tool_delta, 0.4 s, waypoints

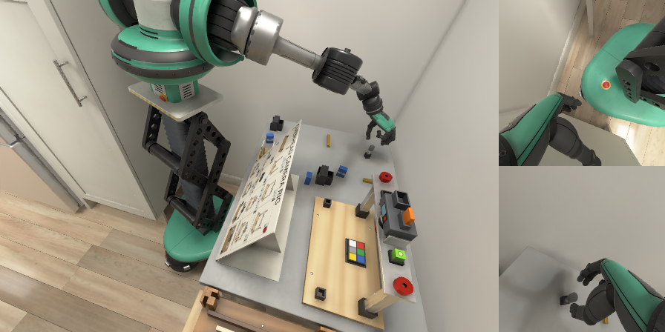R 545 584 739, 1 100 0, 89 -1 -47, 42, tips 15 18 124, 23 75 125, 6 76 126, -10 40 66, -22 39 60. L -384 968 971, -46 76 -46, -65 -64 -41, 96, tips 15 12 123, 21 -106 124, 4 -106 125, -13 -107 122, -28 -104 102. Base. Camera 1484, 2 72 70, 100 -3 0

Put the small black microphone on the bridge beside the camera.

R496499509500500497499t500501500i500499500m500498500r500500500l500500499 L500500500t500500500i500500500m500500500 B500500500
